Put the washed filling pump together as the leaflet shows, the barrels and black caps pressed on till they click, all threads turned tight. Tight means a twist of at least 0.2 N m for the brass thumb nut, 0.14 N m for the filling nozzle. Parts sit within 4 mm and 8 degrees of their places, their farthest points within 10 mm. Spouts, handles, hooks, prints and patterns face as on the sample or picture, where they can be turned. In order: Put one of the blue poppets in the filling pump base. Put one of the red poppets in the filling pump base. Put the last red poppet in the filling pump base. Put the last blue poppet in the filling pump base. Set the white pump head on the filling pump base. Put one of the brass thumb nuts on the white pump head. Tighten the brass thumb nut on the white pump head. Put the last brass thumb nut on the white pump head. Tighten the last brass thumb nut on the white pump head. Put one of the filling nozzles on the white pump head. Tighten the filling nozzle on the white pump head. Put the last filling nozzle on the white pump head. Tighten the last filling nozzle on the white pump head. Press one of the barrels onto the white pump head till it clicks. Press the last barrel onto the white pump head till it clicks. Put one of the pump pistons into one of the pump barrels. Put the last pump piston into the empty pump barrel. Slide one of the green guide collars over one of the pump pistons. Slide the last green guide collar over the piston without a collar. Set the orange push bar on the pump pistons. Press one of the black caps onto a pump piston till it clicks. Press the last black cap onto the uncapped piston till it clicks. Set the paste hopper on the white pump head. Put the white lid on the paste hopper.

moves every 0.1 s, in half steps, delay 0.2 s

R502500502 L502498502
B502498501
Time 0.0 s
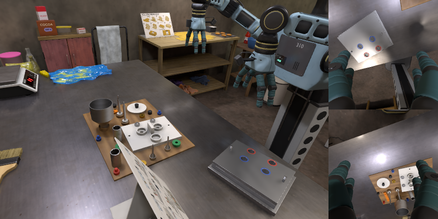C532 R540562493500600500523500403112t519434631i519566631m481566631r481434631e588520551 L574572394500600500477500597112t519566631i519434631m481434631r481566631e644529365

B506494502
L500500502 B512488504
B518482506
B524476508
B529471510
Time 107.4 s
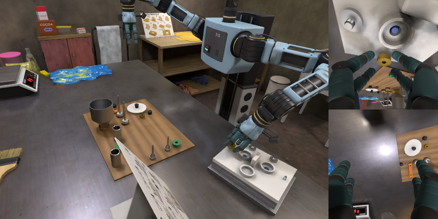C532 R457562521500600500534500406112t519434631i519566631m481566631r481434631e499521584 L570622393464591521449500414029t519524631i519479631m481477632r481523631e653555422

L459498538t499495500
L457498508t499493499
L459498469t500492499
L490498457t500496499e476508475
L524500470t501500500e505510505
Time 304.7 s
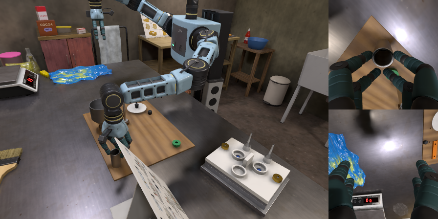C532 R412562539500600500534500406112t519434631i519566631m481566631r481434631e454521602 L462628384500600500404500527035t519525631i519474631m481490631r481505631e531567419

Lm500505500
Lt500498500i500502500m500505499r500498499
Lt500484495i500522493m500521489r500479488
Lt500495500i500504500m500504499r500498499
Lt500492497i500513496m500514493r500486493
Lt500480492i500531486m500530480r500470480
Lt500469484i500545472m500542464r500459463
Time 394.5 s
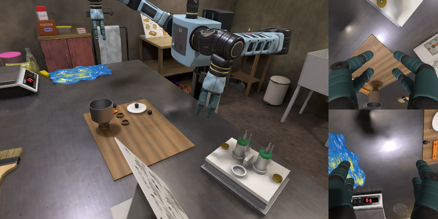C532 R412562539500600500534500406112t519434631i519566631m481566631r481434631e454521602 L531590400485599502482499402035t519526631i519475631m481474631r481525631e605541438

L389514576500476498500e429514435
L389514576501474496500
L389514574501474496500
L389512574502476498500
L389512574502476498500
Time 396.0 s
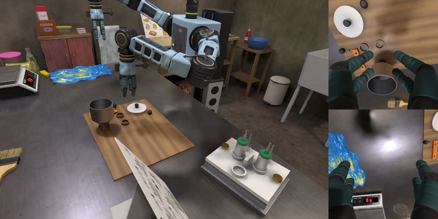C532 R412562539500600500534500406112t519434631i519566631m481566631r481434631e454521602 L457599447498600499538500408035t519526631i519475631m481474631r481525631e527565420

L398530566502476498500
L417556556502480500500
L437584541500486502500
L465610523500492502500
L485622508
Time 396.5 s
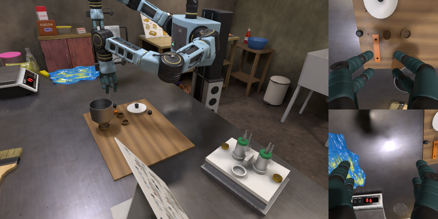C532 R412562539500600500534500406112t519434631i519566631m481566631r481434631e454520602 L436609461501600500553499415035t519526631i519475631m481474631r481525631e506568435

L498612500
L503594495
L504558497
hold
hold
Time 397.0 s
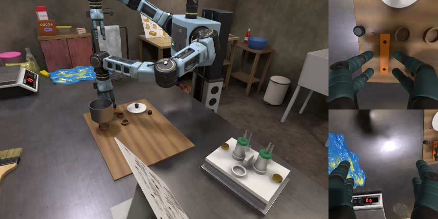C532 R412562539500600500534500406112t519434631i519566631m481566631r481434631e454521602 L434630463501600500554500416035t519526631i519475631m481474631r481525631e506576438

hold
hold
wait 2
L504498497
hold
hold
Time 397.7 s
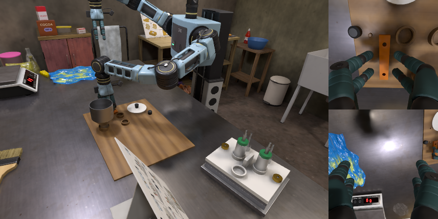C532 R412562539500600500534500406112t519434631i519566631m481566631r481434631e454521602 L434632462500600500554500416035t519526631i519475631m481474631r481525631e507576438

hold
L502514502
L502530502
L502540502
L502538502
L502526502
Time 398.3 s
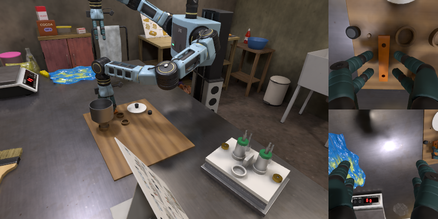C532 R412562539500600500534500406112t519434631i519566631m481566631r481434631e454521602 L434635462500600500554500416035t519526631i519475631m481474631r481525631e507578438

hold
hold
Lt500495500i500504500m500504500r500495500
hold
Lt500495500i500505500m500504500
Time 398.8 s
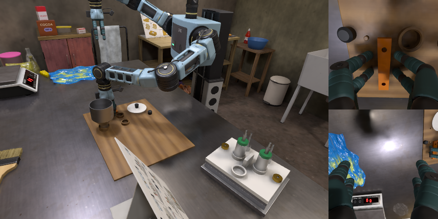C532 R412562539500600500534500406112t519434631i519566631m481566631r481434631e454521602 L434639462500600500554500416034t519525631i519475631m481475631r481525631e507579439

Lt500495500i500504500m500504500r500495500
Lt500495500i500504500m500504500r500495500
Lt500495500i500504500m500504500r500495500
Lt500495500i500504500m500504500r500495500
Lt500500499i500499500m500501500r500499500
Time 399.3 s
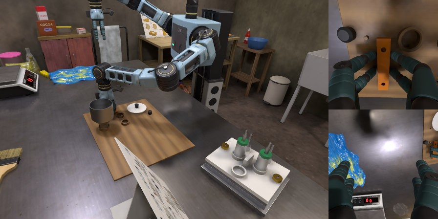C532 R412562539500600500534500406112t519434631i519566631m481566631r481434631e454521602 L434639462500600500554500416021t519518631i519481631m481480631r481518631e507579439

Lt500495498i500508497m500507498r500492497
Lt500490496i500516494m500515495r500485494
Lt500486495i500522491m500521492r500479491
L502494500m500520491
L504486499
L502478500
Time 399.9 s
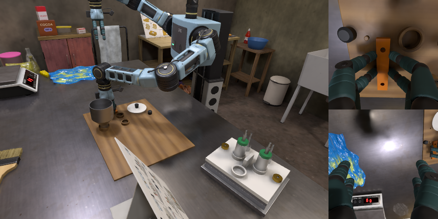C532 R412562539500600500534500406112t519434631i519566631m481566631r481434631e454521602 L434639462500600500554500416017t519516630i519483631m481482631r481516631e507579439

L502476500m500519492
L502482502
hold
hold
L502498500
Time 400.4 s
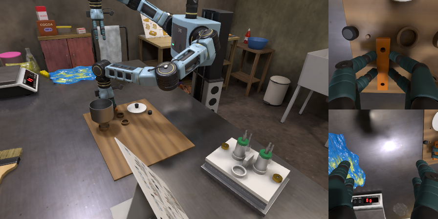C532 R412562539500600500534500406112t519434631i519566631m481566631r481434631e454521602 L434636462500600500554500416017t519516630i519483631m481483630r481516631e507578438

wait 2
Le494480497
Le491462491
Le488448489
Le489446491
Le487450496
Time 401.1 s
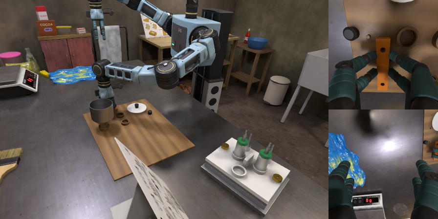C532 R412562539500600500534500406112t519434631i519566631m481566631r481434631e454520602 L434636462500600500554500416017t519516630i519483631m481483630r481516631e506572437

hold
hold
hold
hold
L502468502
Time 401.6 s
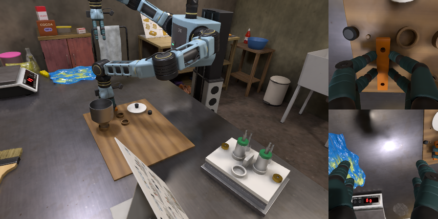C532 R412562539500600500534500406112t519434631i519566631m481566631r481434631e454521602 L434636462500600500554500416017t519516630i519483631m481483630r481516631e505566436

L502436502
L502400500
L506382499
L519374489500506500500
L539380477500510500500
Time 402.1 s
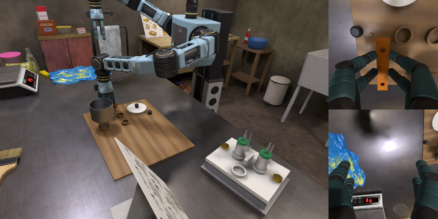C532 R412562539500600500534500406112t519434631i519566631m481566631r481434631e454520602 L434624462500600500554500416017t519516630i519483631m481483630r481516631e506560434

L566406455500518498500
L591434439500524498500
L605458429500530498500e599484438
L611470424500532498500e609486443
L613476424502532498500
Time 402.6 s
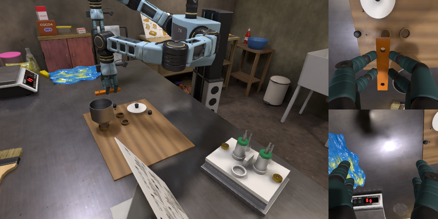C532 R412562539500600500534500406112t519434631i519566631m481566631r481434631e454520602 L448602452499600500542500409017t519516630i519483631m481483630r481516631e520553423

L613480424502532498500
L613478424500532498500
L613480424500532498500
L613478424500532498500
L613478424500532498500
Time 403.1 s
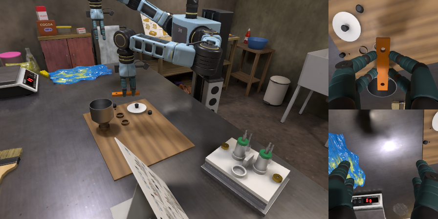C532 R412562539500600500534500406112t519434631i519566631m481566631r481434631e454520602 L470597437499600500521501402017t519516630i519483631m481483630r481516631e547552414

L615478426499532496500
L613480426500532498500
L613480426500532498500
L613478424500532498500
L613478424498532498500
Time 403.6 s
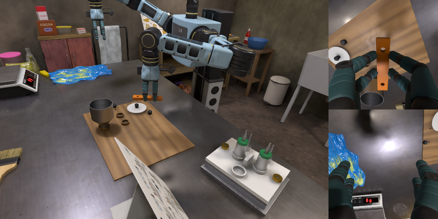C532 R412562539500600500534500406112t519434631i519566631m481566631r481434631e454521602 L497592418499600501494501400017t519516630i519483631m481483630r481516631e573552417

L613478424498532498500e582510535
L613478426498532498500e572512539
L613478426500532498500e564508538
Re500498498 L615478426500532498500e558488541
L615478424500532498500e552468541
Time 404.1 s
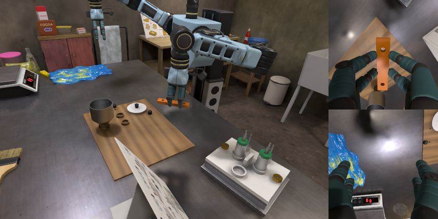C532 R412562539500600500534500406112t519434631i519566631m481566631r481434631e454521602 L522588401499600501470501405017t519516630i519483631m481483630r481516631e592554425

L615478426498532498500e546456540
L613476424498532498500e535444538
L613476426498532498500e527446533
L613476424498532498500e516448526
L613476424496532499500
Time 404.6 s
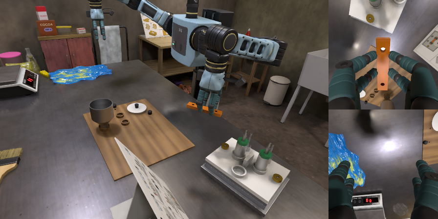C532 R412562539500600500534500406112t519434631i519566631m481566631r481434631e454520602 L544584386499600502450501414017t519516630i519483631m481483630r481516631e602545434

L613478424496532499500
L609492429498532498500
L600510436498528498500
L569540456498520498500
L535558479
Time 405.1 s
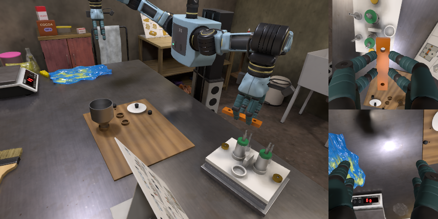C532 R412562539500600500534500406112t519434631i519566631m481566631r481434631e454520602 L568580369499600501430501428017t519516630i519483631m481483630r481516631e602540435

L512548496
hold
hold
hold
hold
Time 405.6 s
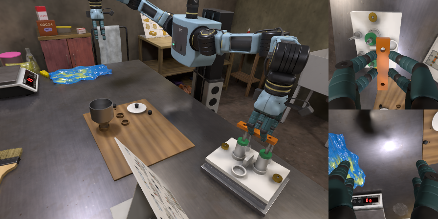C532 R412562539500600500534500406112t519434631i519566631m481566631r481434631e454520602 L574589365500600501426500433017t519516630i519483631m481483630r481516631e602541435

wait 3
L501498504
hold
L501498504
Lt500489496m500520491
hold
hold
L514508514
L526520525500500498500
L535528534
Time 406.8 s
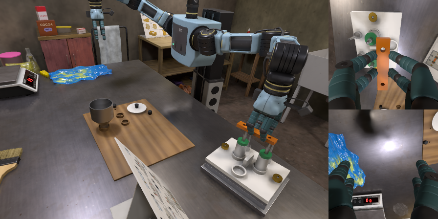C532 R412562539500600500534500406112t519434631i519566631m481566631r481434631e454520602 L575590366501600500426501433017t519516630i519483631m481483630r481516631e603541436

L533526532e526508531
L523516523
hold
hold
hold
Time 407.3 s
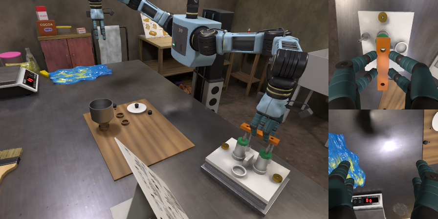C532 R412562539500600500534500406112t519434631i519566631m481566631r481434631e454521602 L580594370501600500426501433017t519516630i519483631m481483630r481516631e608542442

hold
L503500504
L503504504
L500508502
L500510502
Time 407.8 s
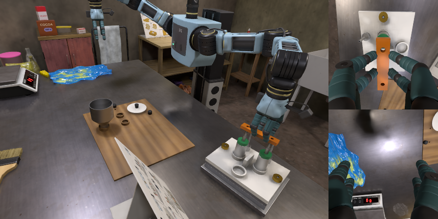C532 R412562539500600500534500406112t519434631i519566631m481566631r481434631e454521602 L580595370501600500426501433017t519516630i519483631m481483630r481516631e608542442

L500510502
L503512504
L503512504
L502512502
L500510502
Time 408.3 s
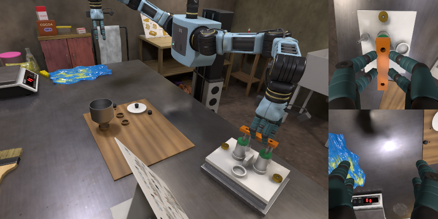C532 R412562539500600500534500406112t519434631i519566631m481566631r481434631e454521602 L580598370501600500426501433017t519516630i519483631m481483630r481516631e608543442

L500512502
L501512504
L502512502500500498500
L502510502
L502510502
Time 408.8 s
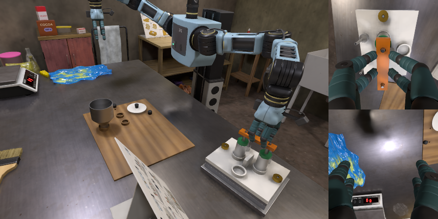C532 R412562539500600500534500406112t519434631i519566631m481566631r481434631e454521602 L580601370501600500426501433017t519516630i519483631m481483630r481516631e608543441

hold
L502498502
hold
hold
hold
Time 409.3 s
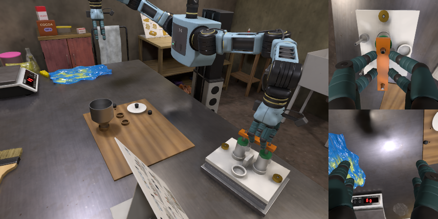C532 R412562539500600500534500406112t519434631i519566631m481566631r481434631e454521602 L580601370502600501426502433017t519516630i519483631m481483630r481516631e608543441

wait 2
Lt500492497i500515494m500514494r500486494
L500498502t500498500i500504499m500504499r500496499
Lt500501500i500499500m500499500r500501500
Lt500503500i500497500m500497500r500503500
Lt500505500i500495500m500495500r500506500
